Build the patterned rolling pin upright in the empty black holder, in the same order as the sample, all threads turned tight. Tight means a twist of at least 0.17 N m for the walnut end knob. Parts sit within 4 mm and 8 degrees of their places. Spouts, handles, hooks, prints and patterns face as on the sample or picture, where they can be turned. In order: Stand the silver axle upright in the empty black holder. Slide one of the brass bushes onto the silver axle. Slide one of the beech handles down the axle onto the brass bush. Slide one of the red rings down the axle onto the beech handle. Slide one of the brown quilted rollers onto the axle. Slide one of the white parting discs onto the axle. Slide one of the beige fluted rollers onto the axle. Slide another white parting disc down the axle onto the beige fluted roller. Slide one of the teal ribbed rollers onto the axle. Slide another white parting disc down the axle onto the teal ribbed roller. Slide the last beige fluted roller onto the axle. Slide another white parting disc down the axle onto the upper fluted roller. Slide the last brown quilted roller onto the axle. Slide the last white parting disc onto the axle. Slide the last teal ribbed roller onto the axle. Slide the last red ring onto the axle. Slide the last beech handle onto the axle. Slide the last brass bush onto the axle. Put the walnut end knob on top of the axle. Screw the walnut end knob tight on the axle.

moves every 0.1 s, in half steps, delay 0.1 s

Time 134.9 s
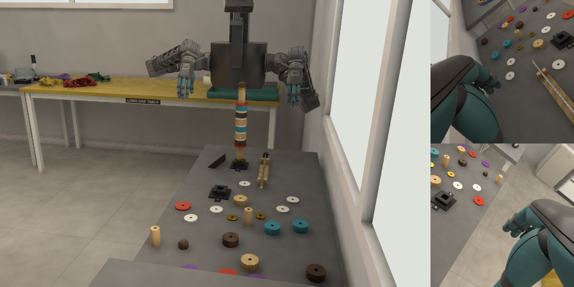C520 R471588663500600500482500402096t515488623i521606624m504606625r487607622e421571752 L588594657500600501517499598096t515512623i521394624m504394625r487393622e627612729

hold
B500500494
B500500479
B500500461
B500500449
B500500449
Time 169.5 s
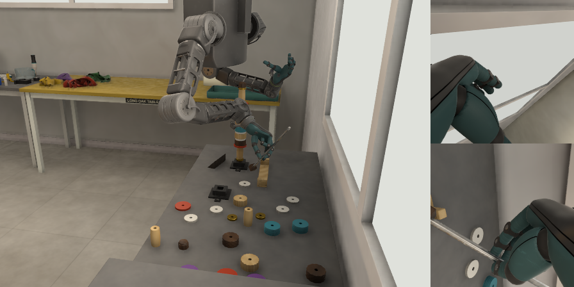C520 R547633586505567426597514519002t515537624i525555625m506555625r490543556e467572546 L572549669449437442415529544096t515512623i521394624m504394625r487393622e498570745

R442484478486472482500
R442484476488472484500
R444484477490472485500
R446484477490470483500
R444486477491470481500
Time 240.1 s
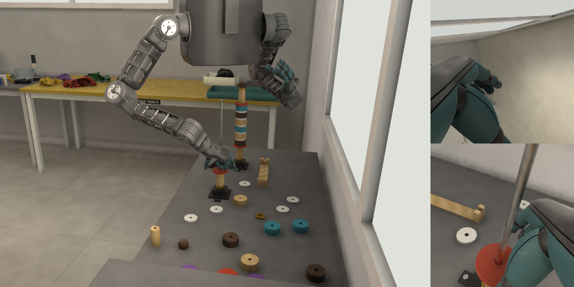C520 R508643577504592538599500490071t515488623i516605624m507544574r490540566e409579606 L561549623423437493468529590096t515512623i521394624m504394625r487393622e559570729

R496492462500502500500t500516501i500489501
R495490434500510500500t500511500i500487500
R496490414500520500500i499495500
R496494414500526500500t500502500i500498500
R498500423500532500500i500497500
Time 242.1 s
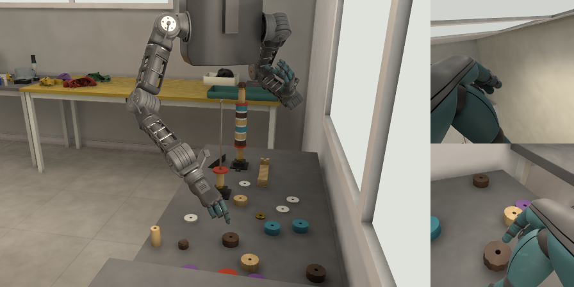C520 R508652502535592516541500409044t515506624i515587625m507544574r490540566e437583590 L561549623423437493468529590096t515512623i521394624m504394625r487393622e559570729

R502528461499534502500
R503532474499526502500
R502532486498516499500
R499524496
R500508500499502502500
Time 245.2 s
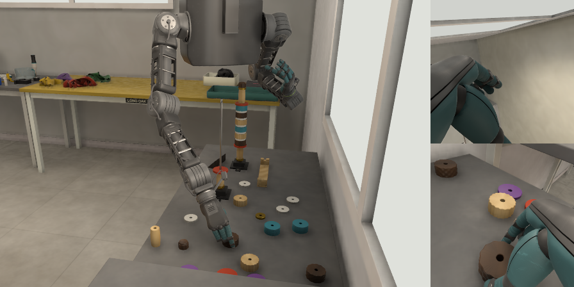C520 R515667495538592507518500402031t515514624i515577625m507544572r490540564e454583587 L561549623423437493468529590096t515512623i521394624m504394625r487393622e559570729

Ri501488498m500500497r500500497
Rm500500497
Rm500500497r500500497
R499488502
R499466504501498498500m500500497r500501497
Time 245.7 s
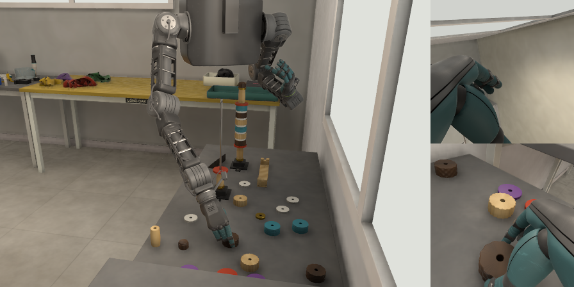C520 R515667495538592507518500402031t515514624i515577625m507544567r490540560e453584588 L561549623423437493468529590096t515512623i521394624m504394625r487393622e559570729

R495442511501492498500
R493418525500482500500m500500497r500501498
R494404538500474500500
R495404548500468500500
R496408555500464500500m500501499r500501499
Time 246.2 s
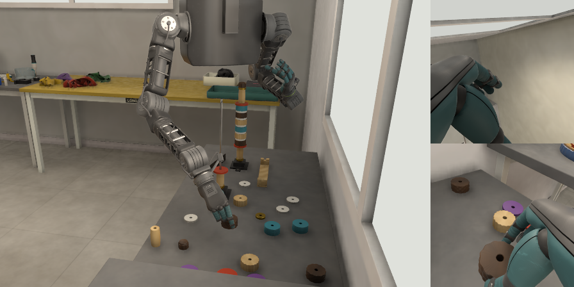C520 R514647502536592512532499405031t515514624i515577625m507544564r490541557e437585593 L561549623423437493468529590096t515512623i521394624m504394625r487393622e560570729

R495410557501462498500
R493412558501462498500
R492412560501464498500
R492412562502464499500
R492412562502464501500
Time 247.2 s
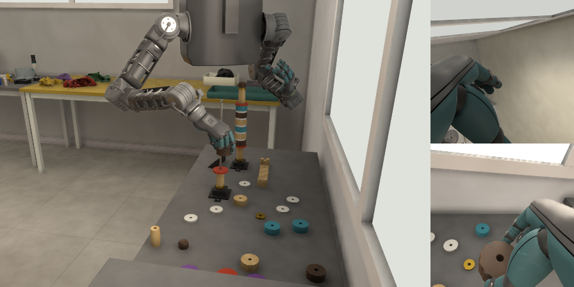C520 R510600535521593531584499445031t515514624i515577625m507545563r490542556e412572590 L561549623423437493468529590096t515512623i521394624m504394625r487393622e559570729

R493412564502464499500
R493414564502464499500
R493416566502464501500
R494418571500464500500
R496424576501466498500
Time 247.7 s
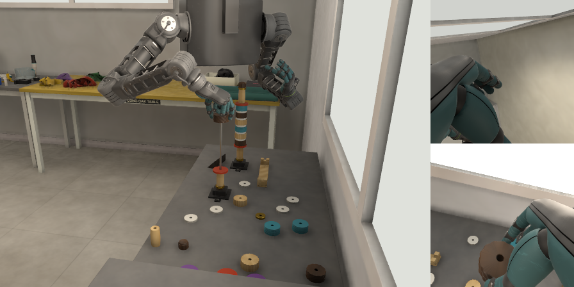C520 R507578554510593536597500475031t515514624i515577625m507545563r490542556e409566585 L561549623423437493468529590096t515512623i521394624m504394625r487393622e559570729

R498442570502474499500
R500464556502486501500
R499484535502494501500
R500494515
hold
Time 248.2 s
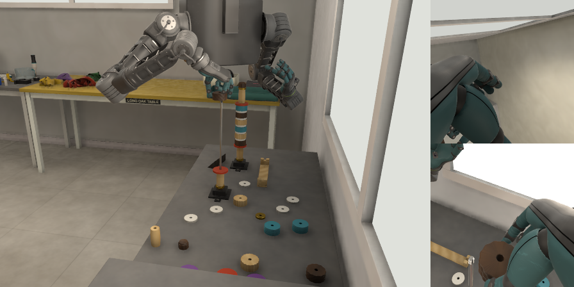C520 R507567569504592538600500491031t515514624i515577625m507545563r490542556e409565584 L561549623423437493468529590096t515512623i521394624m504394625r487393622e559570729

hold
hold
R499500502
R500500506
R501500511t502513498r500501500
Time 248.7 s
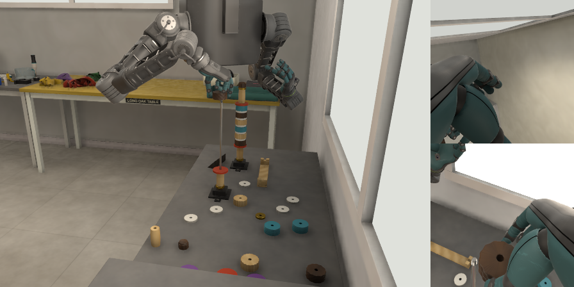C520 R507567569504592538600500491031t515514624i515577625m507545563r490542556e409565584 L561549623423437493468529590096t515512623i521394624m504394625r487393622e559570729

R503500511
R503500511
R503500511
R501502511
R501502511
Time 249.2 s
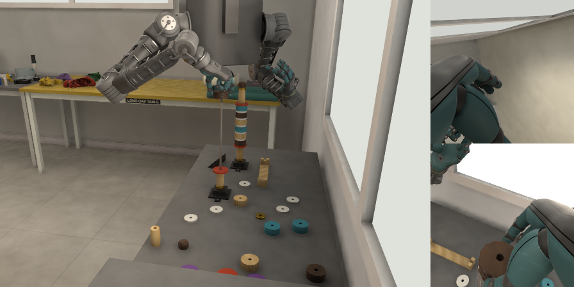C520 R508567572504592538600500491031t516515624i515577625m507545563r490543556e409565585 L561549623423437493468529590096t515512623i521394624m504394625r487393622e559570729

R501500513
R503500511502500501500
R503500511
R501500511
R501502511
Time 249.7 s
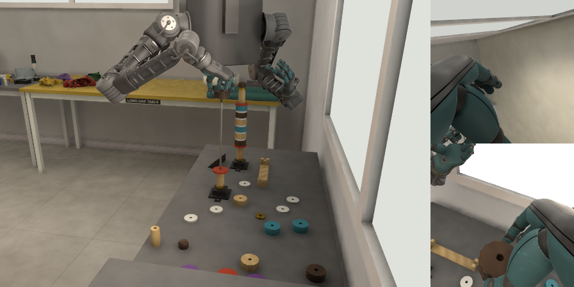C520 R508567575504592539600500491031t516515624i515577625m507545563r490543556e408565585 L561549623423437493468529590096t515512623i521394624m504394625r487393622e559570729

R501502511
R504502509
R502504507
R501504504
R499506502
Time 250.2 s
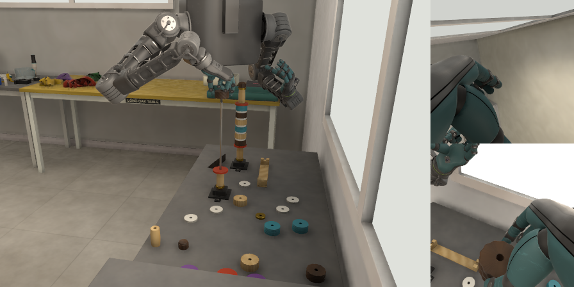C520 R509568577504592539600500491031t516515624i515577625m507545563r490543556e408566586 L561549623423437493468529590096t515512623i521394624m504394625r487393622e559570729

R499506502
R500506500
R500504500
R500504500
R500504500
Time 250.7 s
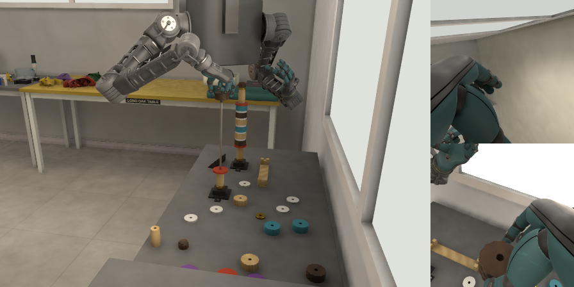C520 R509569578504592539600500491031t516515624i515577625m507545563r490543556e408566587 L561549623423437493468529590096t515512623i521394624m504394625r487393622e559570729

hold
R500504500
R500504500
R500506500
R500508500t500512498
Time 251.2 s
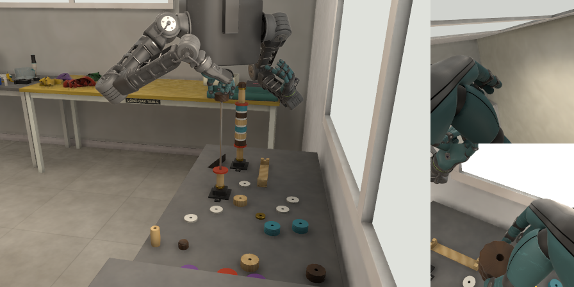C520 R509571578504592539600500491031t516515624i515577625m507545563r490543556e407566587 L561549623423437493468529590096t515512623i521394624m504394625r487393622e559570729

R500506500
hold
hold
R500510500
R500524500
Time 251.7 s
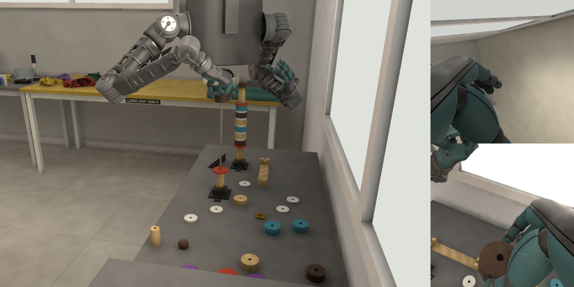C520 R509572578504592539600500491031t515514624i515577625m507545563r490543556e407567588 L561549623423437493468529590096t515512623i521394624m504394625r487393622e559570729

R500540500
R500552500
R500568500e494516530
R498582499e495518534
R500588500
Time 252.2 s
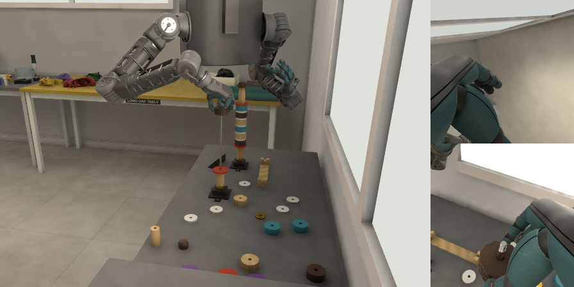C520 R509588577504592540600500491031t515514624i515577625m507545563r490543556e405570595 L561549623423437493468529590096t515512623i521394624m504394625r487393622e559570729

R500588500
R500588500499500502500
R500588500
R500588500
R498588499
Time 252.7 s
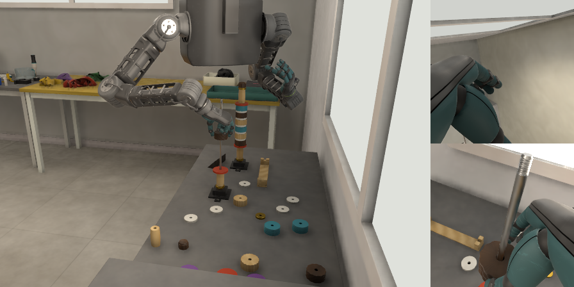C520 R508612577503592540600501491031t515514624i515577625m507545563r490543556e405574602 L561549623423437493468529590096t515512623i521394624m504394625r487393622e559570729

R500586500
R500584500
R500574500
R499562502
R500550500
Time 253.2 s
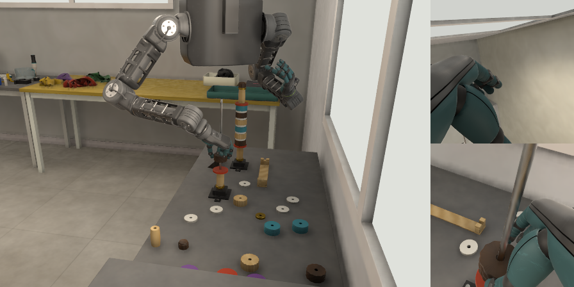C520 R508633577503592539600501491031t515514624i515577625m507545563r490543556e408578606 L561549623423437493468529590096t515512623i521394624m504394625r487393622e559570729

R500538500
R500524500
R500514500
hold
hold
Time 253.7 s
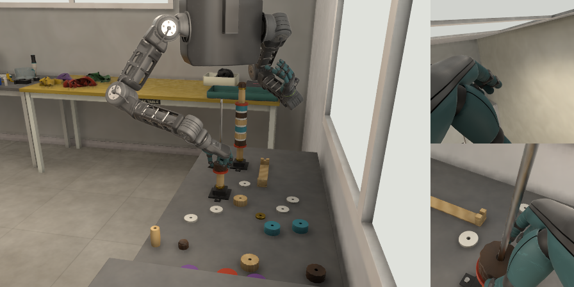C520 R508640578503592539600501491031t515514624i515577625m507545563r490543556e410580607 L561549623423437493468529590096t515512623i521394624m504394625r487393622e559570729

hold
Rt501506500i501494500
Rt499500500i500499500
Rt500498500i500502500
Rt500496500i500504500
Rt500490500i500511500m500499503r500499502
Rt500479500i500522500m500499506r500498506
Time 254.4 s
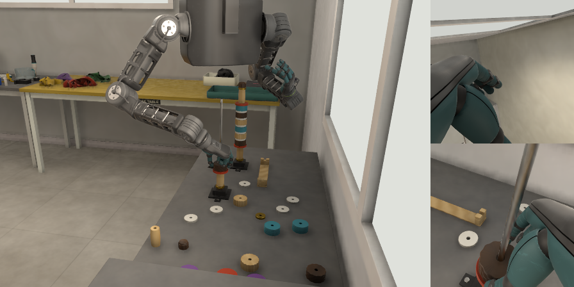C520 R508639577503592539600501491036t515511624i515580626m507545563r490543556e410580607 L561549623423437493468529590096t515512623i521394624m504394625r487393622e559570729

Rt501482500i500523498r500497507
Rt500486499m500500506r500498507
Rt500493498m500500506
Rt500496499r500500503
Ri500503499
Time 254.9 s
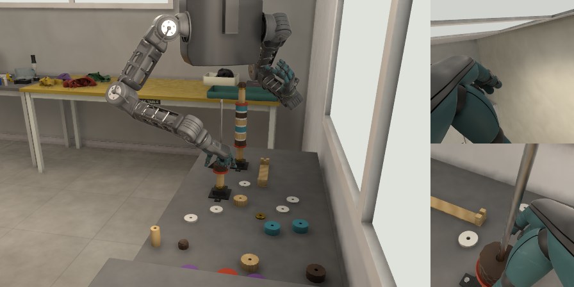C520 R508639577503592539600501491069t515489623i515603625m507544572r490540565e410580607 L561549623423437493468529590096t515512623i521394624m504394625r487393622e559570729

hold
R499498489t500511501i500489501
R496494468i500488501
R495492443500506500500t500515501i500487501
R492494421500516500500t500512500i500489500
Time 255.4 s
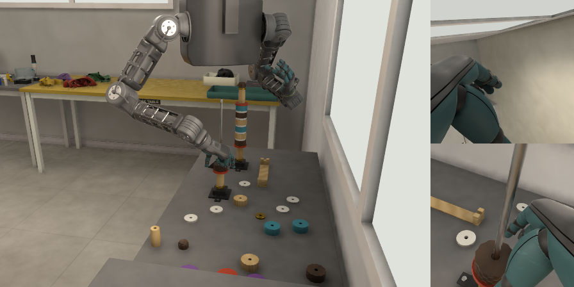C520 R508639573503592539600501491055t515498624i515593626m507544574r490540566e411579604 L561549623423437493468529590096t515512623i521394624m504394625r487393622e559570729

R489500418500526500500t500503500i500497500
R487512432500532500500t500511500i500489500m500500499r500500499
R485526448498534499500t500502500i500500499m499500500r500500501
R483536454498536499500t500513500i500490500m500500499r500500499
R480544449498536499500t500501500i500501500m500500501r500500501
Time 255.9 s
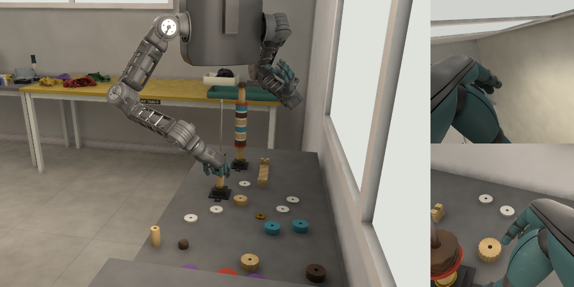C520 R505642555513592537594500465038t515510625i515583625m506544573r490540566e412580604 L561549623423437493468529590096t515512623i521394624m504394625r487393622e559570729

R479552440498536499500
R480552443498536499500
R484548459500536500500
R490544475500532500500
R495546486498522501500
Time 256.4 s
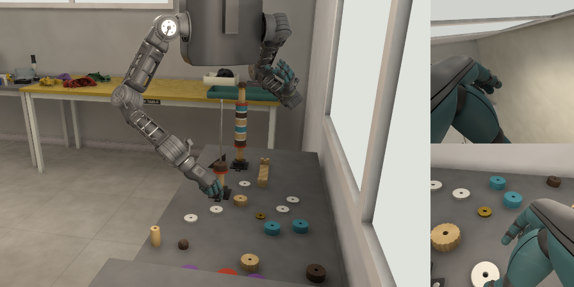C520 R500655541525592530577500436037t515511625i515583626m506544574r490540566e416584608 L561549623423437493468529590096t515512623i521394624m504394625r487393622e559570729

R497538495498512501500
R498522499
hold
hold
R502498501
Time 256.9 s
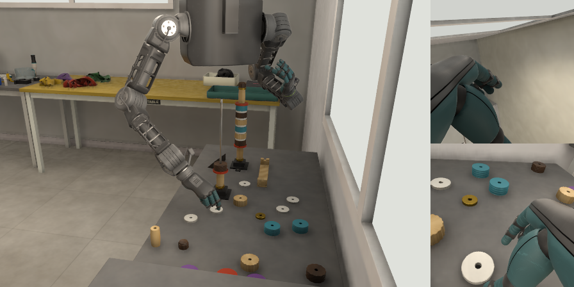C520 R499661540527592527572499430037t515511625i515583626m506544574r490540566e418585609 L561549623423437493468529590096t515512623i521394624m504394625r487393622e559570729

R501500502
R505504503
R507506506
R509506506
R506506508
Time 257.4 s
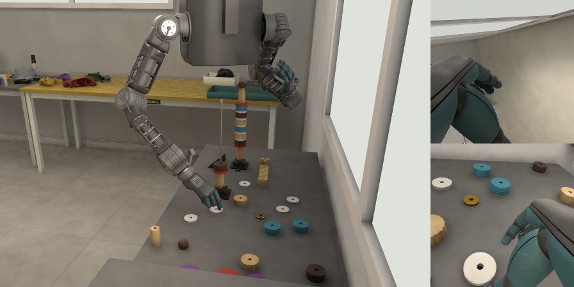C520 R501662541527592527572499430037t515511625i515583626m506544574r490540566e419585609 L561549623423437493468529590096t515512623i521394624m504394625r487393622e559570729

R506506508
R507506506
R507506506
R505508505
R504508507
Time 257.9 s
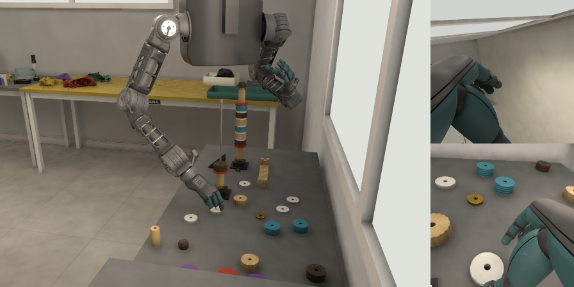C520 R502664542527592527572499430037t515511625i515583626m506544574r490540566e420586610 L561549623423437493468529590096t515512623i521394624m504394625r487393622e559570729

R506508508
R507508506
R505508505
R505508503
R503510503
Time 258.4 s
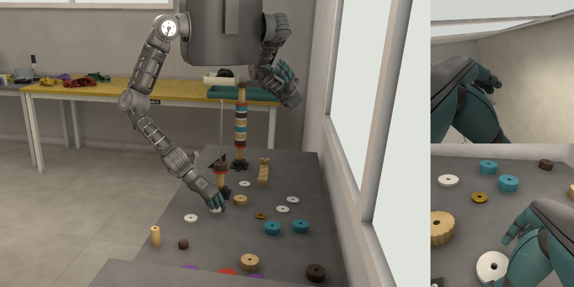C520 R504666544527592527572499430037t515511625i515583626m506544574r490540566e421587611 L561549623423437493468529590096t515512623i521394624m504394625r487393622e559570729

R503510503
R501508502
R501506502
R502504501
R500504500
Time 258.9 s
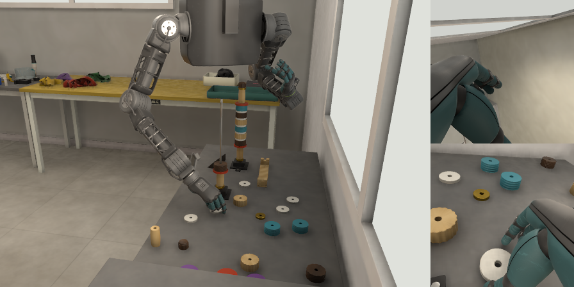C520 R505668545527592527572499430037t515511625i515583626m506544574r490540566e422587611 L561549623423437493468529590096t515512623i521394624m504394625r487393622e559570729

R500504500
R500504500
R500500500
Rt499500500
R499500502
hold
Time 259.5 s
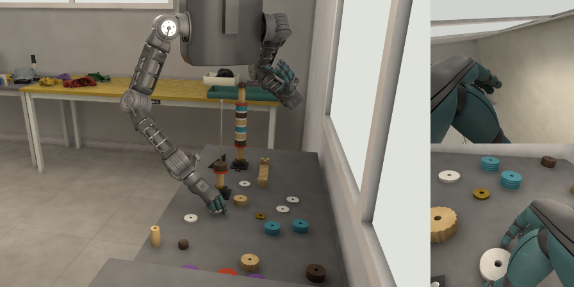C520 R505668545527592527572500430037t515511625i515583626m506544574r490540566e422588611 L561549623423437493468529590096t515512623i521394624m504394625r487393622e559570729

hold
hold
Rt500504500i500495500
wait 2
Rt499504500i500495500
Rt499504500i500495500
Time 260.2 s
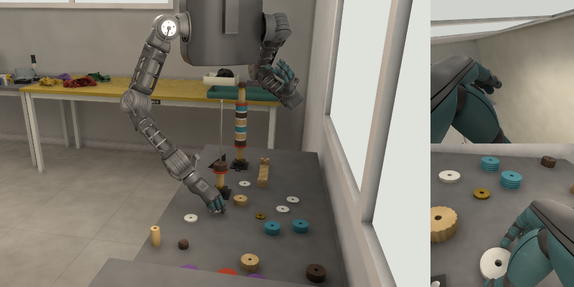C520 R504668545527592527572500430032t516514625i515578626m506544574r490540566e422587611 L561549623423437493468529590096t515512623i521394624m504394625r487393622e559570729

Ri500495500
Rt500504500i500494500
Rt500503499i500497499r500500499
R500502500t500506499i501495499m500500497r500500497
hold
Rt500507499i501494499m500500497r500500497
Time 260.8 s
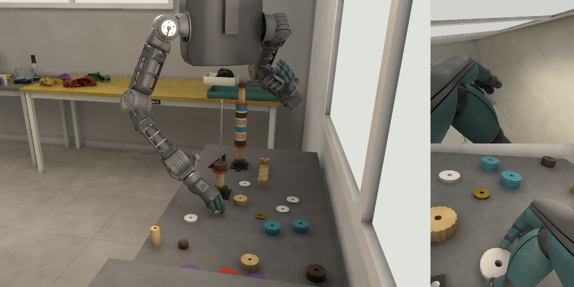C520 R504668545527592527572500430028t516515624i515574625m506544573r490540565e422587611 L561549623423437493468529590096t515512623i521394624m504394625r487393622e559570729

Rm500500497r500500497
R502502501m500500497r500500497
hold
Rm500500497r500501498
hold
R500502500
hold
